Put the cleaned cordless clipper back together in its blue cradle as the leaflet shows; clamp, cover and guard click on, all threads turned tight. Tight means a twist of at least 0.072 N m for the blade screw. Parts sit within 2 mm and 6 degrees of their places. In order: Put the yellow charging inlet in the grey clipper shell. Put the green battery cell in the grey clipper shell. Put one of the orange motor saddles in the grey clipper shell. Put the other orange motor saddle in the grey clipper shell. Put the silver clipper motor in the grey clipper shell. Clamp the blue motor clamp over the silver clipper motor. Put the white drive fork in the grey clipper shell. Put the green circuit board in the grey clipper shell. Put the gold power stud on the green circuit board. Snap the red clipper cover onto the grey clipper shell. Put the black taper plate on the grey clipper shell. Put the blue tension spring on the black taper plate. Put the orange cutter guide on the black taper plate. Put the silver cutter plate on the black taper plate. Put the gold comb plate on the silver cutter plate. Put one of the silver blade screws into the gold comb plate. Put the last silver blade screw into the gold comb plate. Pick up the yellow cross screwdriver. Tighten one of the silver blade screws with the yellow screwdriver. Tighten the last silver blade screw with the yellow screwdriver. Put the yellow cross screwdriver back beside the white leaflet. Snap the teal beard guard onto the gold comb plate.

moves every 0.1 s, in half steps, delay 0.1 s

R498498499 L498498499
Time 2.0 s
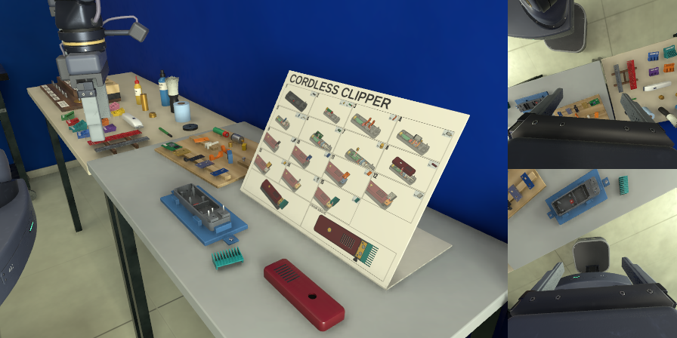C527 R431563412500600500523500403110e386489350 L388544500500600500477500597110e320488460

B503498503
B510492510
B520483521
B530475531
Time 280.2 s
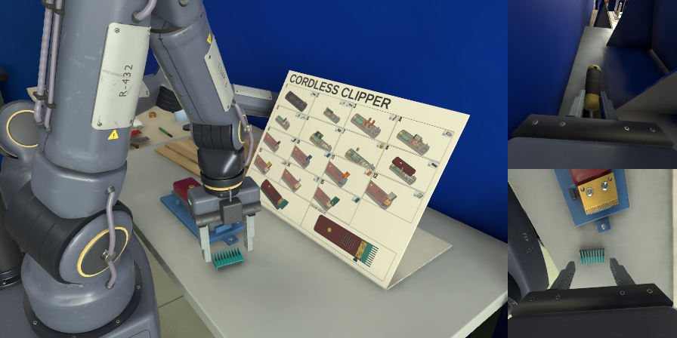C527 R484614390500600500593500537066e471492346 L548617469550550429418500443027e447565488

L497504498
L497506501
L498506499
hold
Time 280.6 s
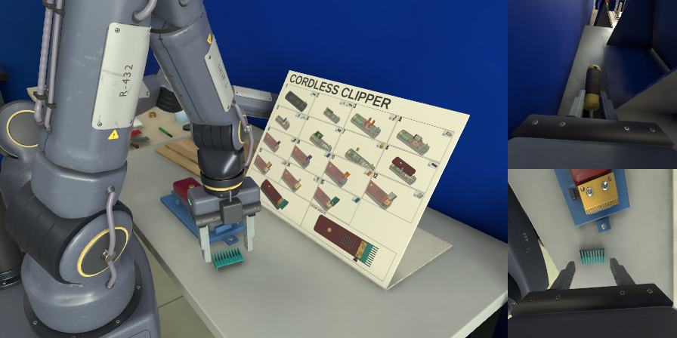C527 R484614390500600500593500537066e471492346 L548618469550550429418500443027e447566488

L498498499
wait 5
L498498499500500500510
hold
hold
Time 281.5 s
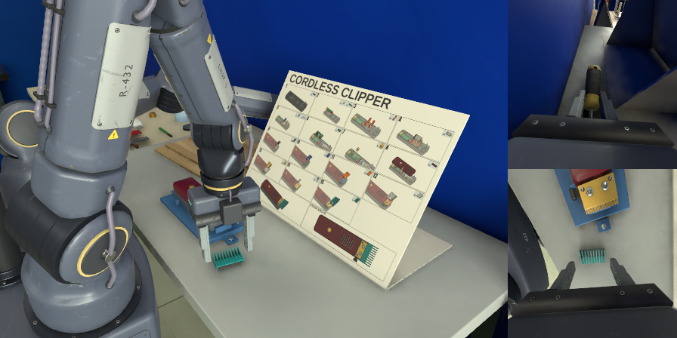C527 R484614390500600500593500537066e471492346 L548618469550550429418500443027e447566487

hold
L493498505
L481498522
L471496539
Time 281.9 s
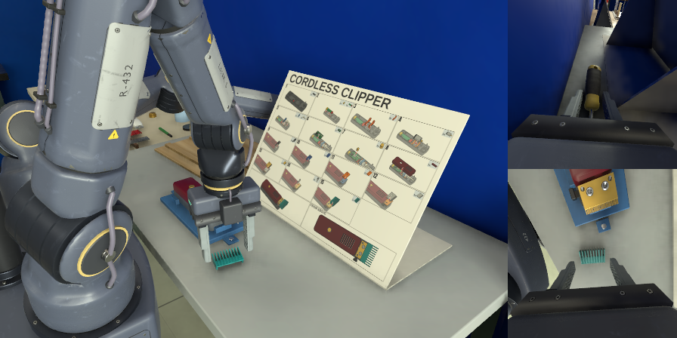C527 R484614390500600500593500537066e471492346 L548618469549550429418500443037e447566488

L467494543
L464496544
L467496543
L468498544
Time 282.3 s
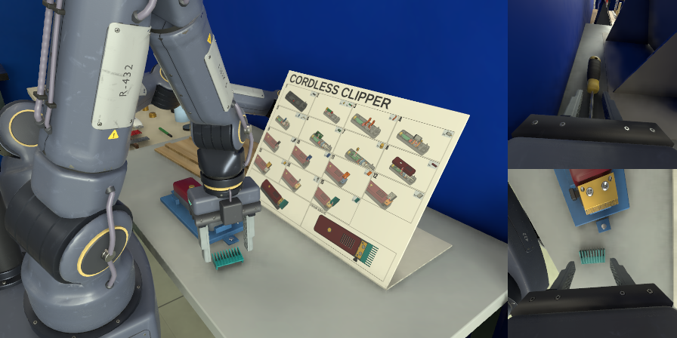C527 R484614390500600500593500537066e471492346 L542617478550550429418500443037e442565492

L470500538
L473504531
L478504527
L481504522
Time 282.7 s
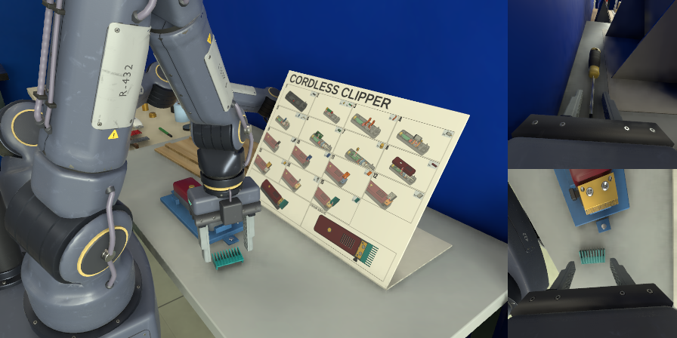C527 R484614390500600500593500537066e471492346 L536618486550550429418500443037e439565496

hold
hold
L499498497500500500463
hold
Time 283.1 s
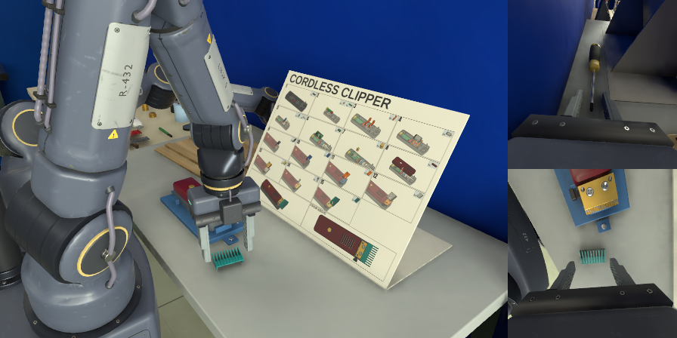C527 R484614390500600500593500537066e471492346 L534618489550550429418500443037e438566497

L498498499
hold
hold
hold
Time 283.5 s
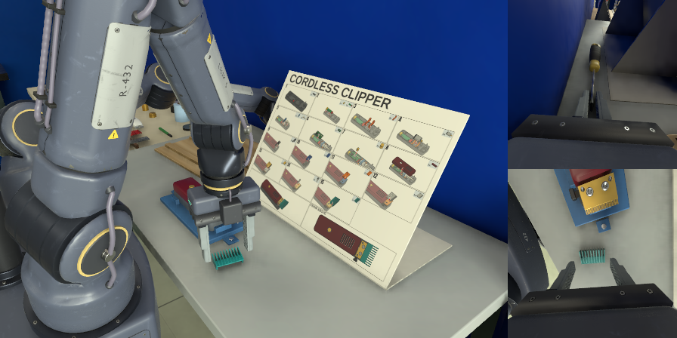C527 R484614390500600500593500537066e471492346 L534618489550550429418500443006e438566497

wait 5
L497498496
hold
hold
hold
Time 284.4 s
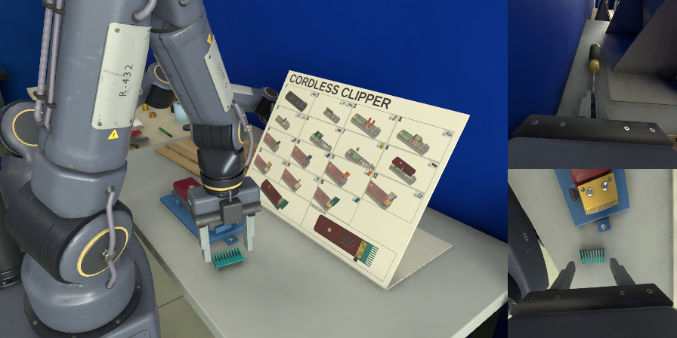C527 R484614390500600500593500537066e471492346 L534618489550550429418500443005e438566497

L509498484
L520498468
L526498457
L524498461
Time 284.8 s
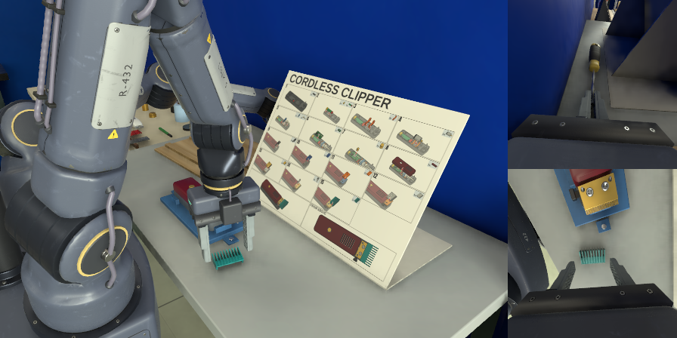C527 R484614390500600500593500537066e471492346 L537618485549550429418500443005e439566495

L525498464
L526498462
L527498460
L524498461
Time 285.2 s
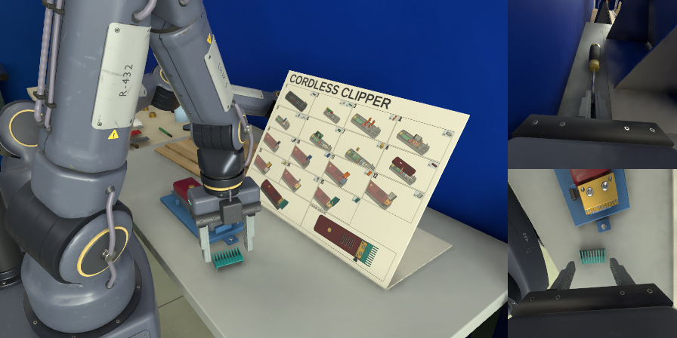C527 R484614390500600500593500537066e471492346 L543618477549550429418500443005e443566492

L524498461
L524498461
L522498464
L520498468
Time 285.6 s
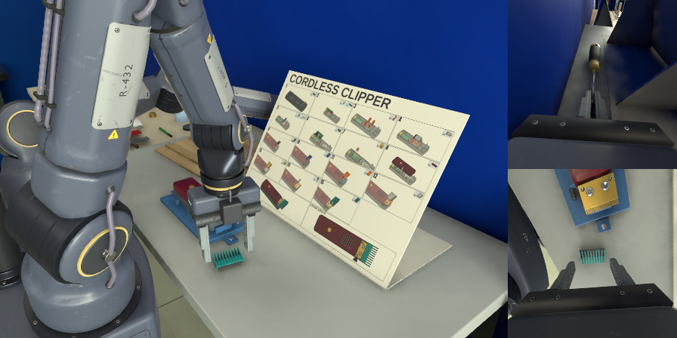C527 R484614390500600500593500537066e471492346 L548618469549550429418500443005e447566488

L512498479
L503498490
hold
hold
L498498499500500500511
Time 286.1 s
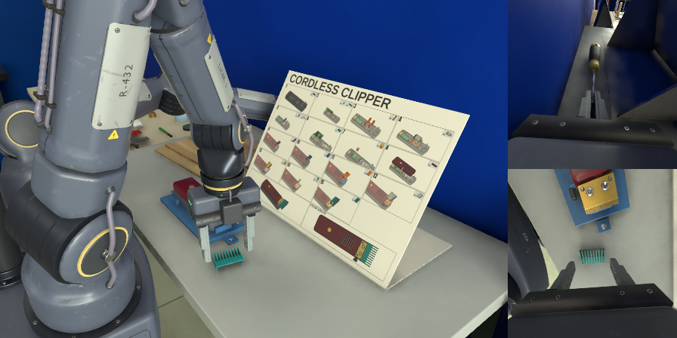C527 R484614390500600500593500537066e471492346 L550618466550550429418500443005e449567485

hold
hold
hold
hold
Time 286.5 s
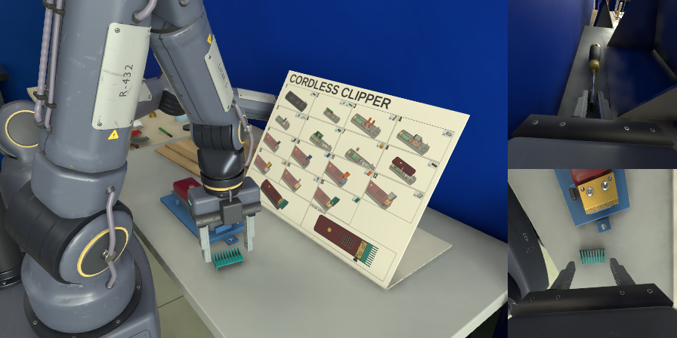C527 R484614390500600500593500537066e471492346 L551618466549550429418500443016e449567485

hold
L497480501
L497448501
L490428510
L474430529
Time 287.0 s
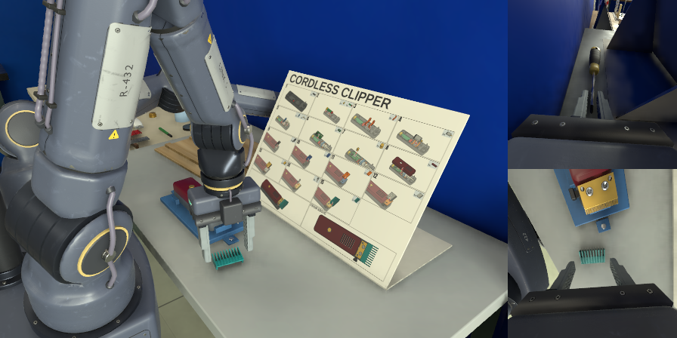C527 R484614390500600500593500537066e471492346 L551614466550550429418500443016e449564485

L456448551
L435466567
L418476564
L409474552e417460554
